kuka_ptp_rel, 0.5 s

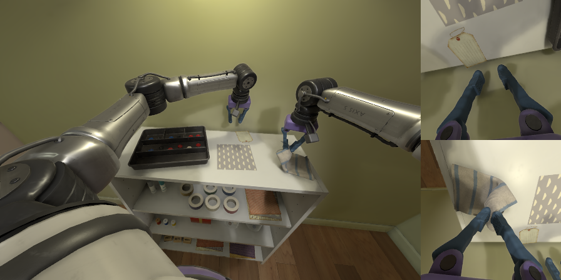R joints 97 -10 -100 43 -79 85 -143, 598 57 78, 7 1 -100, -25 97 0, 2. L joints 92 37 -88 73 75 -89 71, 644 307 88, 23 17 -96, -58 82 0, 28. Torso joints 268. Camera 109 52 420, 63 47 -62, 60 -80 0

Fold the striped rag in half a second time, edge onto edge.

R: GRIP(1.4)
